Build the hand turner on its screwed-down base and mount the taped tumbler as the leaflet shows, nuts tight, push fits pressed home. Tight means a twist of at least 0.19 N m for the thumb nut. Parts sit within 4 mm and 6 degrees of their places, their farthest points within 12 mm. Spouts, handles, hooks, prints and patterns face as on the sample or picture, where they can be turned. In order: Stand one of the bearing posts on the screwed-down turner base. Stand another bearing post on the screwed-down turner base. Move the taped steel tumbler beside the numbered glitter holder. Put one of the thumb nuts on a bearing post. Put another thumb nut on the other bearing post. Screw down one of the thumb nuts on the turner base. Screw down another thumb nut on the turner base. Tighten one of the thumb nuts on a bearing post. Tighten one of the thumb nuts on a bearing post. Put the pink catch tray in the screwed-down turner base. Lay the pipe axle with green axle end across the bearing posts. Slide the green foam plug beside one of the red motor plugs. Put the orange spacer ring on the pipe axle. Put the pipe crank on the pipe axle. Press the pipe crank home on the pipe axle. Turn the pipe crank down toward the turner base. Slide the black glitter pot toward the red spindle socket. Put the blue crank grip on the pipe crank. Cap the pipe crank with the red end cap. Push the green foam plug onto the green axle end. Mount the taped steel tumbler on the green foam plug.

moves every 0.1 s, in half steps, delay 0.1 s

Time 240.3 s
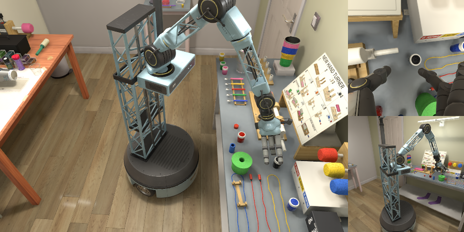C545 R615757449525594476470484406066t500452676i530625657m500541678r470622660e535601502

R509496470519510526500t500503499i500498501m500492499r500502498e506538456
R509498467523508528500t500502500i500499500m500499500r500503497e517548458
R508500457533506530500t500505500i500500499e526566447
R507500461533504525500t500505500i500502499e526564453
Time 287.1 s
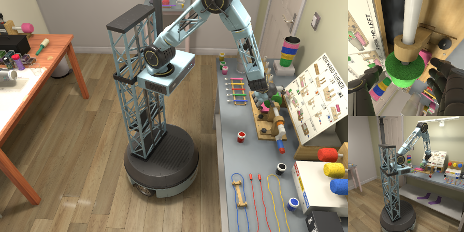C545 R628743534552574543418558498122t500426676i530571679m500572678r470571678e533591517

R463472556495472463500
R477498560495468463500e503512479
R478504562495466463500e521518488
R473502568494462458500e528524487
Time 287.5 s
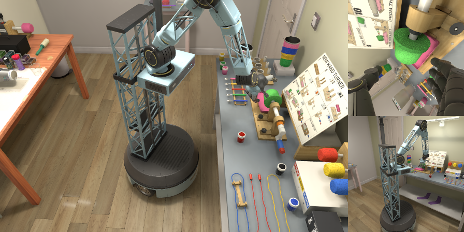C545 R621738545560562550437576482123t500426676i530571679m500572678r470571678e531591515

R474504578493456454500
R475506586492452450500
R474504594490448444500
R476504603489444436500
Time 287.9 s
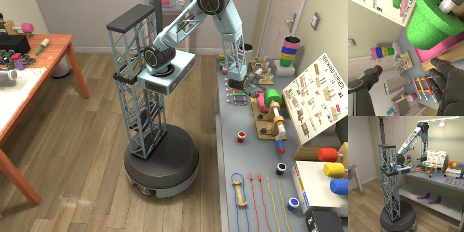C545 R616738561560546565473588462123t500426676i530571679m500572678r470571678e538598510

R481504606489440434500
R488506605489438434500
R492504607488438435500
R500504607487438433500
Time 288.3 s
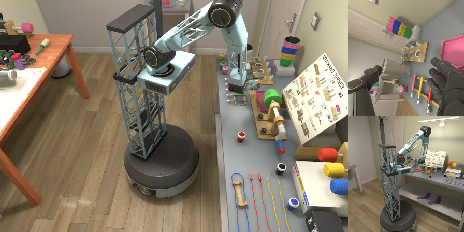C545 R613739583546529584530584455123t500426676i530571679m500572678r470571678e550611507

R505504607487438433500
R512504606488438435500
R518504607488438435500e562532560
R522502609487440433500e558524574
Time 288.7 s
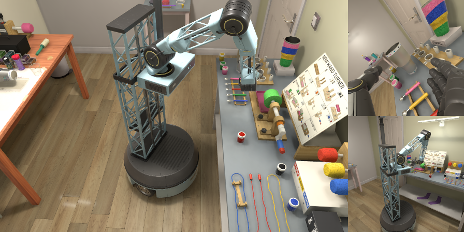C545 R613740605518523596579554472123t500426676i530571679m500572678r470571678e563619515

R525502609487440433500e555520582
R526502601488444438500e545512582
R523500585489452449500
R517500561492466462500
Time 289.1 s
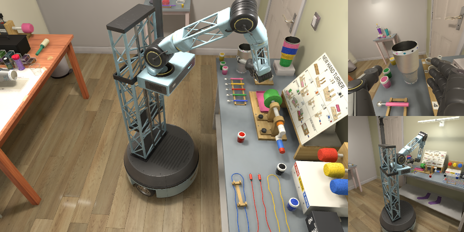C545 R618740626490530595599512507123t500426676i530571679m500572678r470571678e572622530

R510500531496484480500
R504500507498496494500
hold
hold
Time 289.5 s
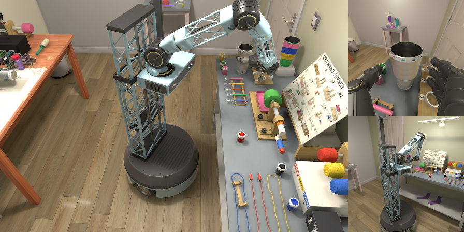C545 R620740632483534592598500518123t500426676i530571679m500572678r470571678e574622534

R495512522
R492526543500502500500
R487532557
R489528553
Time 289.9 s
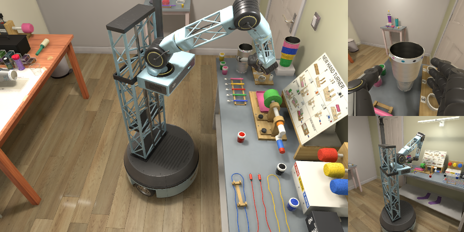C545 R618744637483534593598500518123t500426676i530571679m500572678r470571678e576626536

R490522542
R494518534
R497512521
R497506513
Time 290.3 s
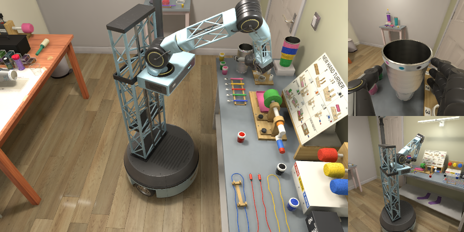C545 R617748646483534593598500518123t500426676i530571679m500572678r470571678e579629539

hold
R500500503
hold
hold
Rt500506500i500498500m500498500r500497500
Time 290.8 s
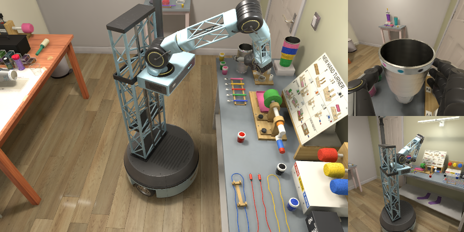C545 R617749647484534593598500517122t500427676i530571679m500572678r470571678e580629539

Rt500509500i500495500m500494500r500493500
Rt500512500i500491500m500491500r500490500
Rt500509500i500490500m500489500r500489500
Rt500506500i500490500m500489500r500489500
Rt500504500i500489500m500489500r500490500
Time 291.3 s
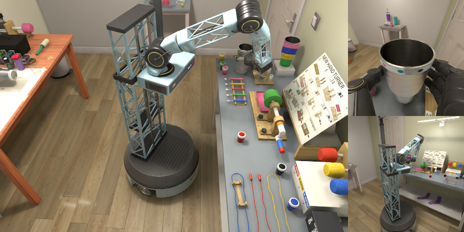C545 R617749647484534593598500517099t500438676i530561679m500560678r470559678e580629539

Rt500505500m500496500r500495500
Rt500499500i500496500m500500499r500501500
Rt500502500i500499500m500498500r500497500
Rt500514500i500493500m500491500r500491500
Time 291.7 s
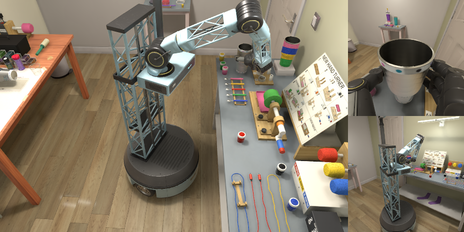C545 R617749647484534593598500517096t500437676i530555679m500557678r470557678e580629539

Rt500527498i500487499m500485499r500484499
R500484500t500530497i500484499m500484499r500483499
R499458498497498497500t500533496i500481498m500481498r500480498e478458511
R501430494489488483500t500531496i500482498r500481498e458428509
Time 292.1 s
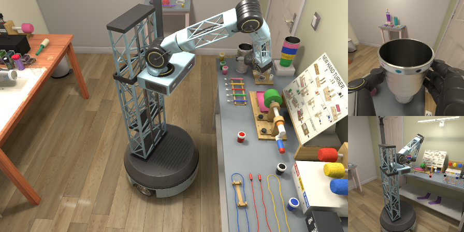C545 R617746647484535592598500518091t500440676i530554678m500554678r470554678e578627540

R503416487474474462500t500529497m500482499e438408500
R508418478464464447500t500528497i500484499m500484499r500483499e427398509
R512428464462458441500t500527498i500485499r500484499e421394536
R513436459462456441500t500526498i500486499m500485499r500485499
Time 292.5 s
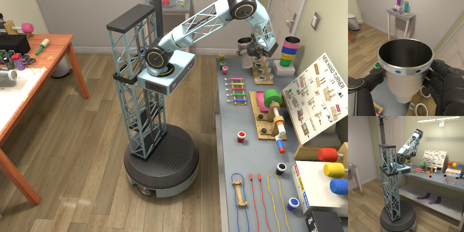C545 R618731642480559578588476540091t500439676i530553678m500554678r470554678e565607543

R516442448460452439500t500525498i500487499m500486499
R519446435459446438500
R520456424461442437500t500524498r500486499
R522466417463438440500
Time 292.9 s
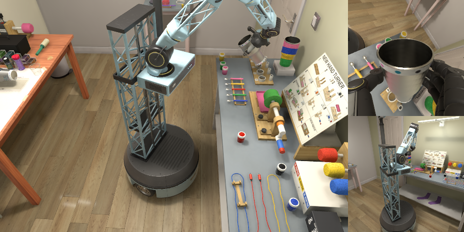C545 R621721630487584553554461575091t500439676i530553678m500554678r470554678e549591553

R523478406464436441500
R525488402464434444500i500488499m500487499
R525502402464434444500
R525514402465432446500
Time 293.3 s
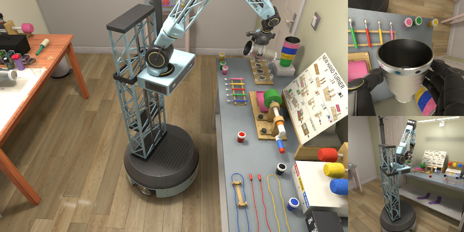C545 R627719611505595529501471596091t500439676i530553678m500554678r470554678e538583555

R522526401467430447500
R522534401468428449500
R522544407469426450500
R520554411471426452500
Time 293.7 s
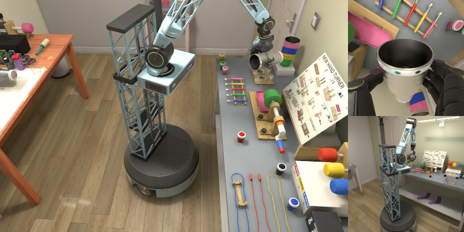C545 R632725591528595516449500586091t500439676i530553678m500554678r470554678e533581550

R518564421472426453500
R514570429472424453500
R510576443473422455500
R506578451476424455500
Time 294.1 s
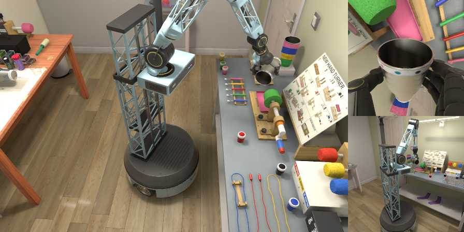C545 R636738577548586518419535546091t500439676i530553678m500554678r470554678e539585544

R504574461480430460500
R500562466483442467500
R498538466489466480500
R496516470
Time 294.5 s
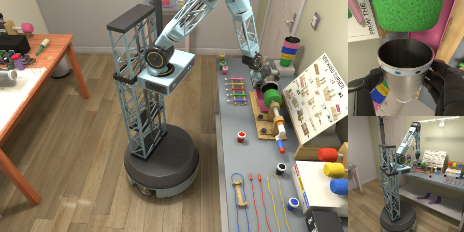C545 R637751570556577529418557507091t500439676i530553678m500554678r470554678e549593542

R498500481
hold
hold
hold
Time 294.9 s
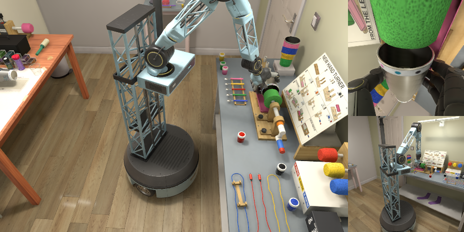C545 R637751568557577529418557507091t500439676i530553678m500554678r470554678e548593540

R496498493503500500500
R497500487
R496500480504498499500
R496500480
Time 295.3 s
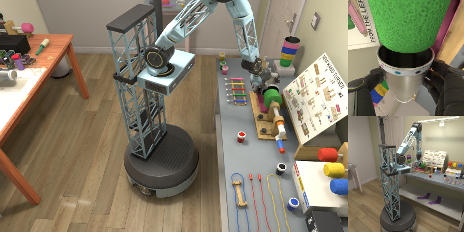C545 R636751566556577530418557507091t500439676i530553678m500554678r470554678e548593537

R497498477e492506462
R495498475e492504468
R497498468e490504466
R496498464e489504468
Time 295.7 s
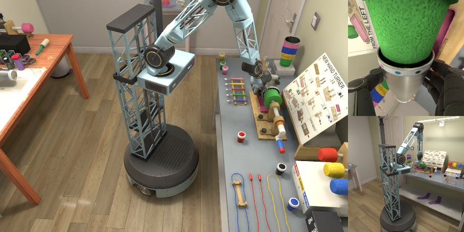C545 R635751561556577531418557507091t500439676i530553678m500554678r470554678e547594531

R497498458e488504463
R496498457e487506462
R496498457e487506462
R497498461e486506465
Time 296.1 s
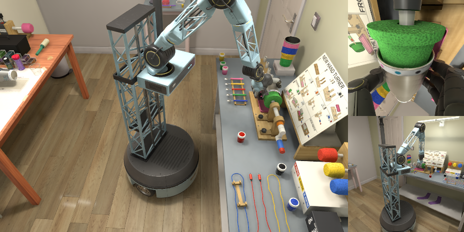C545 R635751552556577531418557507091t500439676i530553678m500554678r470554678e544595524

R496498467e488504473
R497498477
R498498481
R499498483
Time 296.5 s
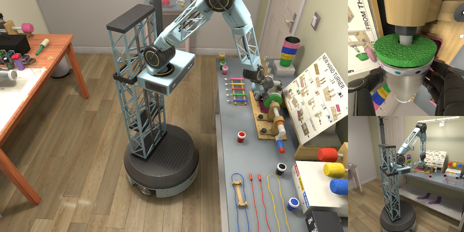C545 R634751547556577531418557507091t500439676i530553678m500554678r470554678e542595520

R499500483
R499500480
R498498481
R496498480
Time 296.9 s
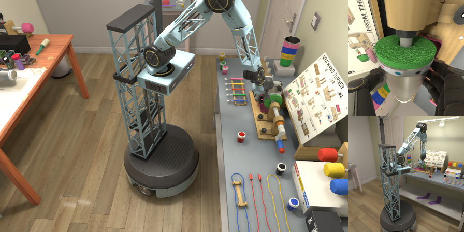C545 R634751547556576532418557507091t500439676i530553678m500554678r470554678e542596519

hold
hold
R498502494501502492500
R497504505500502484500
R497504505
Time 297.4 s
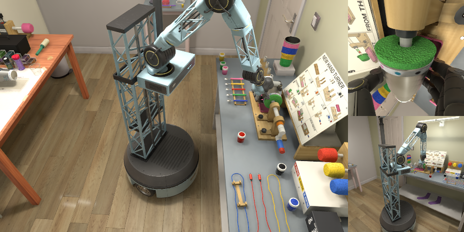C545 R634751547560573532421561507091t500439676i530553678m500554678r470554678e544596521

R497500505
Rt500523498
R498500501502500499500
R500500503
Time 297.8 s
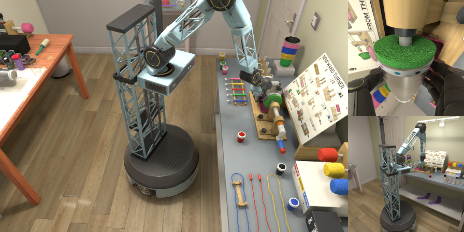C545 R634751547562572531423563507092t500439676i530553678m500554678r470554678e545596523

hold
hold
R498496504
R498494507t500522499
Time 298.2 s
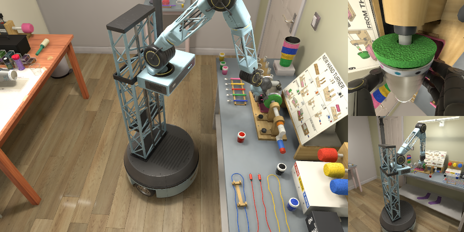C545 R634752548562572531423563507091t500439676i530553678m500554678r470554678e545596523

hold
hold
hold
R500500513500500500500
R503500529
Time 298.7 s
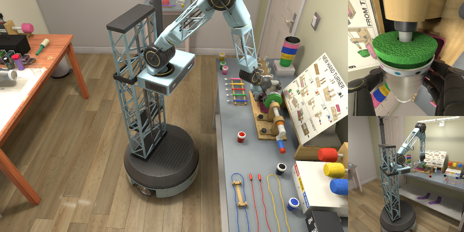C545 R634751549562572531423563507091t500439676i530553678m500554678r470554678e545595524

R505500547
R505498556
R505498556
R504498549
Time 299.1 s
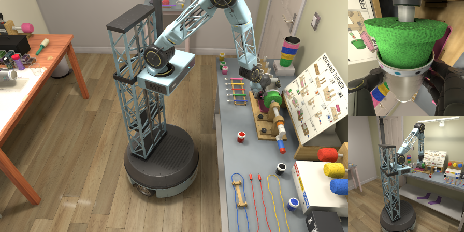C545 R635751558562572531423563507091t500439676i530553678m500554678r470554678e548595532

R503498532
R500498516
R499496498
R497498484
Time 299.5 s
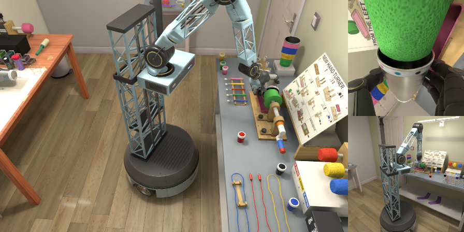C545 R636751564562572531423563507091t500439676i530553678m500554678r470554678e549595536

R497498468
R496498457e488504463
R496498449e484504456
R495498447e484504456
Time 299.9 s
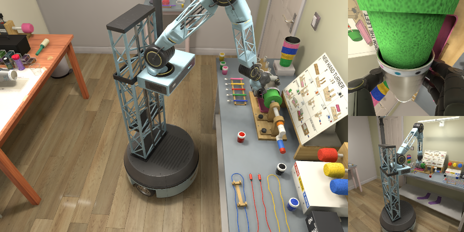C545 R635751558562572531423563506091t500439676i530553678m500554678r470554678e547595530

R495498453e487504462
R495498460e487504469
R496500470e490504475
R497500477e492504481
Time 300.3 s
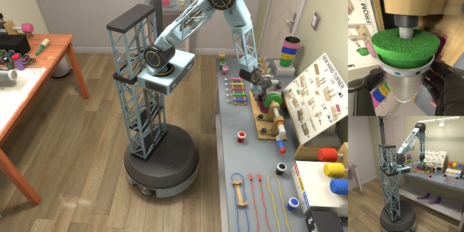C545 R634751548562572531423563506091t500439676i530553678m500554678r470554678e545596524

R499498483e494502487
R499498483r500487499e495502488
R498500481e495502488
R498500481e494502489
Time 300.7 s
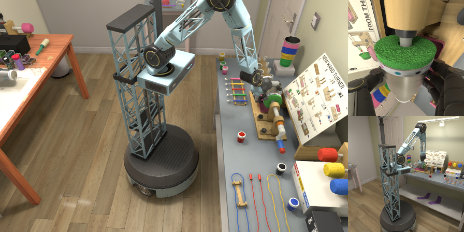C545 R634751547562572532423563506092t500439676i530553678m500554678r470554678e544596522

R498498478e494500492
Re495500494
hold
hold
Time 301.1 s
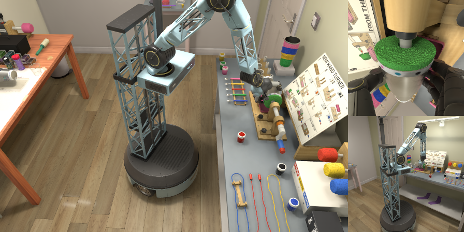C545 R634751546562572532423563506092t500439676i530553678m500554678r470554678e544596521

hold
R498498488
R499498496
R498498501
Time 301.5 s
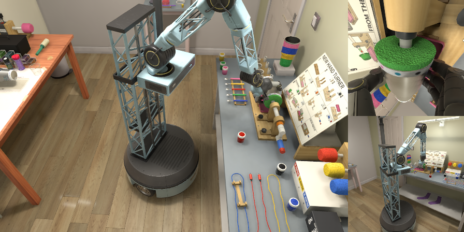C545 R634751547562572532423563506092t500439676i530553678m500554678r470554678e544596522

R498500501
hold
R498500501
hold
hold
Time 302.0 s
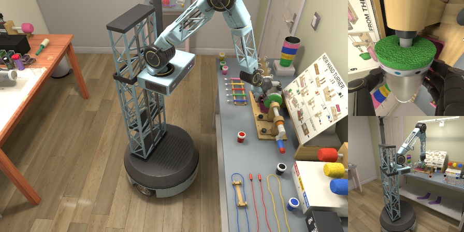C545 R634751547562572531423563506092t500439676i530553678m500554678r470554678e544596523

R498500504
R498500504500500497500
hold
R497500500
hold
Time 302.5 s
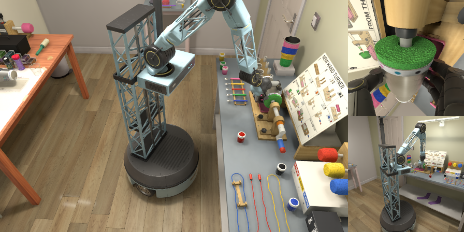C545 R634751547563572531424564506092t500439676i530553678m500554678r470554678e545596524

hold
hold
R499502498501502502500t500511500i500494500m500494500r500493500
Rt500501500i500499500m500499500r500500501
Rt500499500i500501500m500501500r500501500
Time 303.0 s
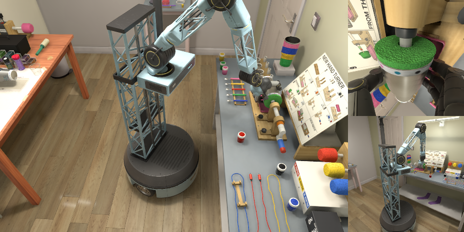C545 R634752547562572531423564506092t500438675i530553678m500554678r470554678e545596523

Rr500501500
Ri500502500m500502500r500501500
Rt500500501i500502500r500502500
Rt500496500i500505500m500505500r500505500
Rt500493500i500510500m500510500r500509500
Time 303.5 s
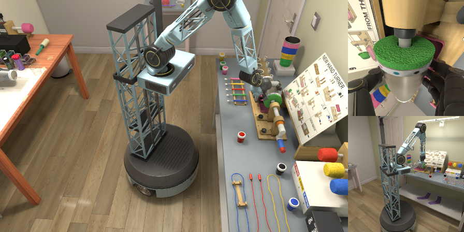C545 R634752547562572531423564506098t500435676i530556678m500556678r470557678e545596523

Rt500490500i500513500m500512500r500512500
Ri500512500m500511500r500511500
Rt500496500m500507500
Rt500499500
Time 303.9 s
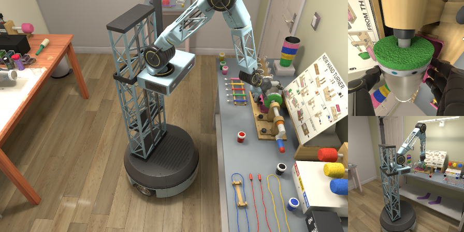C545 R634752547562572531423564507120t500426676i530570678m500569678r470569678e545596523

Rt500501500
hold
R502500499t500506500i500498500m500498500r500499500
R506498498t500509500i500494500m500494500r500495500
R507498499t500512500i500491500m500491500r500492500
R506498501i500489500m500489500r500489500
